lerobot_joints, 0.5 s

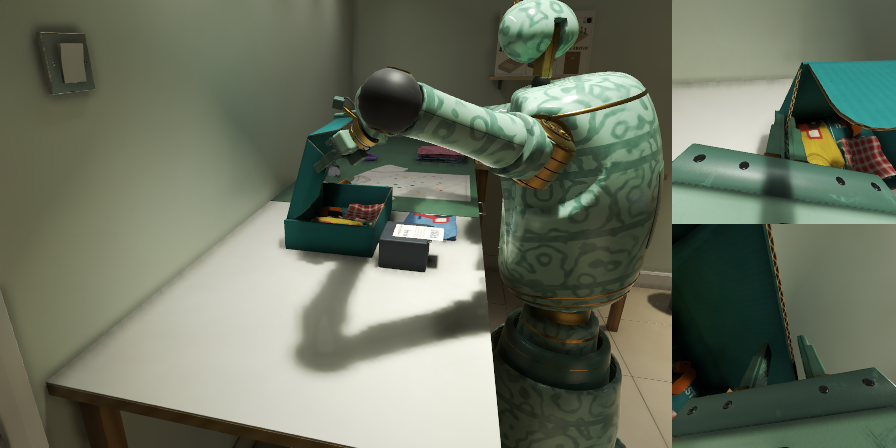R joints 95 20 -79 120 38 -107 21, 596 6 1071, 97 20 -12, 11 7 99, 38. L joints 135 49 -114 132 76 -84 -71, 563 186 1005, 78 -3 -62, -10 -99 -8, 2. Torso joints 210. Base. Camera 91 1106 1266, 40 -84 -37, -91 -42 0
{"right_j1.pos": 95.2, "right_j2.pos": 20.0, "right_j3.pos": -79.3, "right_j4.pos": 120.0, "right_j5.pos": 37.8, "right_j6.pos": -107.2, "right_j7.pos": 20.7, "right_grip.pos": 34, "left_j1.pos": 134.8, "left_j2.pos": 49.0, "left_j3.pos": -113.9, "left_j4.pos": 131.7, "left_j5.pos": 75.6, "left_j6.pos": -83.5, "left_j7.pos": -71.2, "left_grip.pos": 2, "t1.pos": 209.5, "forward.pos": 0.0, "left.pos": 0.0, "turn_left.pos": 0.0}

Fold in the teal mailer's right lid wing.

{"right_j1.pos": 91.9, "right_j2.pos": 20.6, "right_j3.pos": -71.6, "right_j4.pos": 132.4, "right_j5.pos": 52.5, "right_j6.pos": -125.1, "right_j7.pos": 26.0, "right_grip.pos": 42, "left_j1.pos": 134.6, "left_j2.pos": 49.0, "left_j3.pos": -113.9, "left_j4.pos": 131.8, "left_j5.pos": 75.1, "left_j6.pos": -83.5, "left_j7.pos": -71.1, "left_grip.pos": 0, "t1.pos": 209.8, "forward.pos": 0.0, "left.pos": -0.1, "turn_left.pos": 0.0}
